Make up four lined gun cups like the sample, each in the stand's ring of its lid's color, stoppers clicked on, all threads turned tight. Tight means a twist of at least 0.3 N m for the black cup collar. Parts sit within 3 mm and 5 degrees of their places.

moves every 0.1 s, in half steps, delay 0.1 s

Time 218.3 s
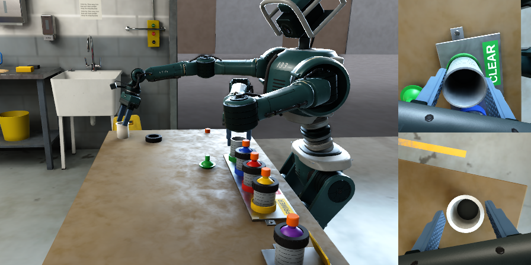C517 R418609630467592481450500587064e509550656 L536611561503599510596500471057e527560482

R500500500500500500497
hold
R500500500500500500497
hold
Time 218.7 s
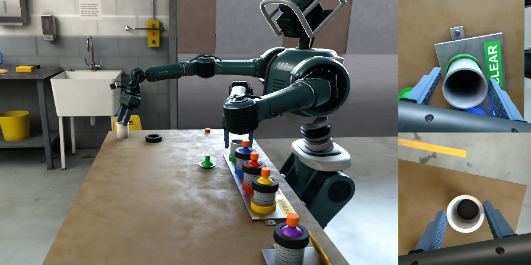C517 R418609630467592481450500587058e509550656 L536613561503599510596500471073e527562482

hold
R500488500 L500486500
R503476500501498498500 L500472500500498500500
R520468491501492498500 L500462497499492502500
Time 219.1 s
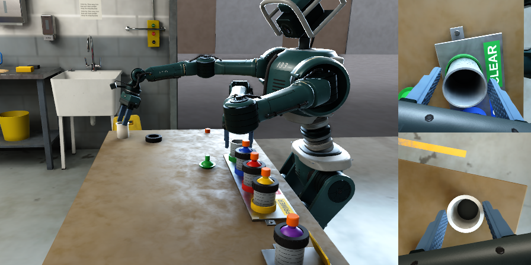C517 R417608630467593481450500587056e509549656 L536611561503599510596500471073e527560482

R543466478500486500500 L498456490499484502500
R568470467500486500500e529460572 L496456473497474500500
R587476457498486499500e533454568 L494460454497468500500
R595480453498486499500e533464561 L492460431497466500500
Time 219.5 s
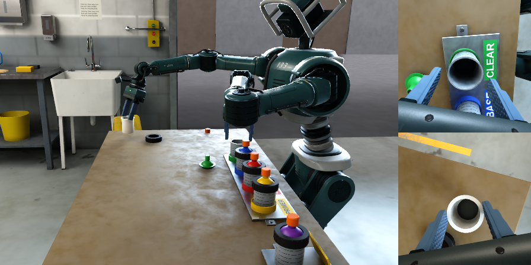C517 R426602626469593479443499582056e513543667 L535603558501600509599500483073e528555479

R596482452500486500500 L490460414497466500500
R596484452500486500500 L488462407497466500500
R596486452501486498500 L488466407496466499500
R596486452500484497500 L488472410496466499500
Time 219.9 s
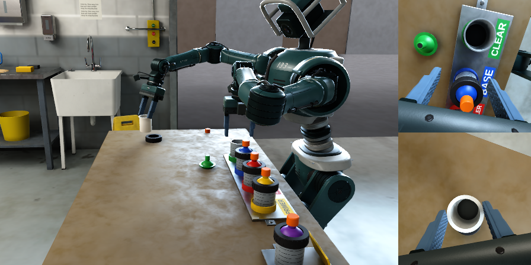C517 R447598616471592476435499576056e520536678 L533594541499600508600500510073e542550463

R595484453500484497500 L490478414496466499500e586486449
R595484453500484500500 L491482413496464499500e587488457
R595486453500484500500 L489484412496464499500
R595486453500484500500e509476502 L488488413497464497500
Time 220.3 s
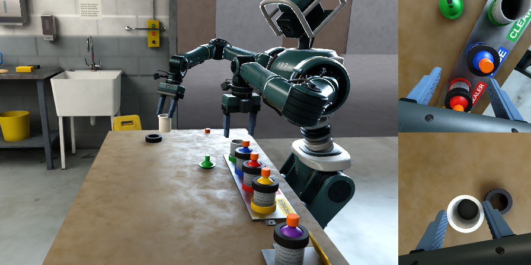C517 R468594605474593473427499568056e524532683 L531588521498600505593500536073e562547451

R595484453500484497500 L488494413497464497500
R595484453500484497500 L489500412496464499500
R595486453500484500500 L489502409496464499500
R595486453500484500500 L489504409497462497500
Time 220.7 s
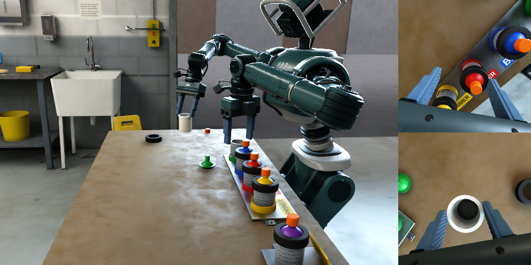C517 R490591595478593470419500559056e525528683 L529586501498600503580500560073e579548446

R595486453500486500500 L489506412497464497500
R595486453500486500500e488470464 L490508414496466499500
R593484455500484497500e488466457 L491508423498468499500
R595484453500484497500 L493504442498476499500
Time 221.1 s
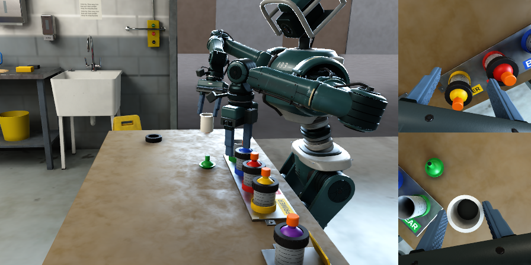C517 R513587583481593467412499548056e523521674 L526588479499600501558500582073e592548445

R592486454500484500500 L495502465498486499500
R585488459500486500500 L497502485
R576488464500488500500
R554492475498490499500 L500500500499500502500
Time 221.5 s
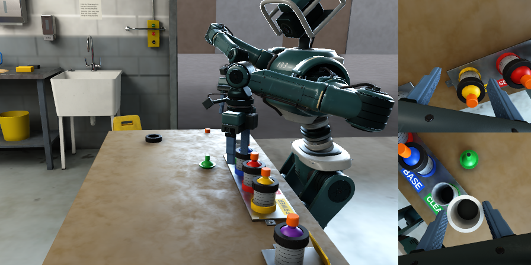C517 R531585574485593466408499539056e520515664 L526589473500600500550500587073e593548445

R533496485498494499500
R515498494
R504498498
hold
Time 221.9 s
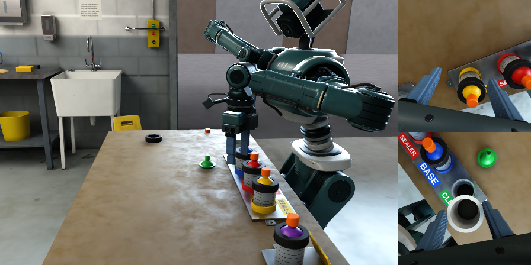C517 R540583570487593465406500534056e519513657 L526589472500600500550500587073e593548445

hold
hold
hold
R496502489
R493504477e496494473
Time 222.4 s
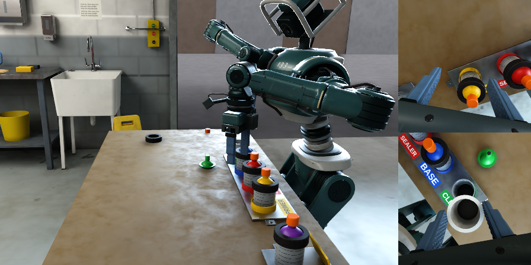C517 R540583570487593465406500535056e519513658 L526589473500600500550500587073e593548445

R489508463
R485510452
R489514460
R495520478
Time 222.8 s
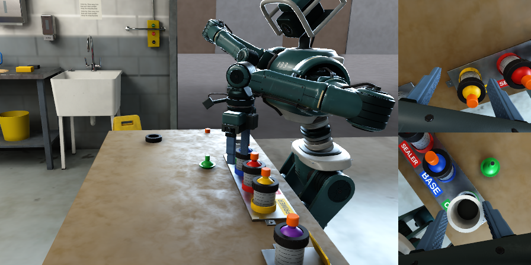C517 R537585561487593465406500535056e517513649 L526589472500600500550500587073e593548445

R496526492
R498532499
R500540500
R501546498
